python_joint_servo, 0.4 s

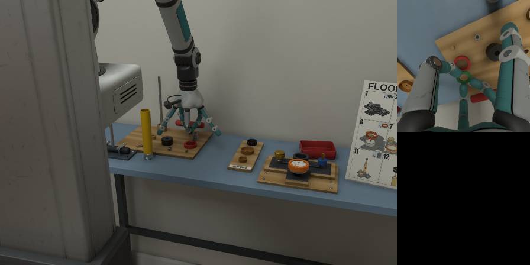R joints 5 63 84 0 32 -15, 645 -55 829, 0 0 -100, 98 17 0, 25, tips 0 -20 133, 99 -32 140, 12 17 134, -12 16 133, -101 -33 139. Torso joints 810. Base. Camera -592 -443 1356, 89 26 -38, 27 -96 -2
arm.servo_j([0.096, 1.105, 1.464, 0.000, 0.567, -0.270])
arm.gripper.move(0.025)
arm.move_thumb(0.000, -0.020, 0.133)
arm.move_index(0.099, -0.032, 0.140)
arm.move_middle(0.012, 0.017, 0.134)
arm.move_ring(-0.012, 0.016, 0.133)
arm.move_little(-0.101, -0.033, 0.139)
torso.move(0.810)
base.move(0.000, 0.000, 0.000)

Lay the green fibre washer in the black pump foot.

arm.servo_j([0.285, 1.047, 1.496, -0.010, 0.597, -0.174])
arm.gripper.move(0.010)
arm.move_thumb(0.000, -0.014, 0.130)
arm.move_index(0.093, -0.030, 0.143)
arm.move_middle(0.009, 0.013, 0.131)
arm.move_ring(-0.010, 0.012, 0.131)
arm.move_little(-0.102, -0.033, 0.139)
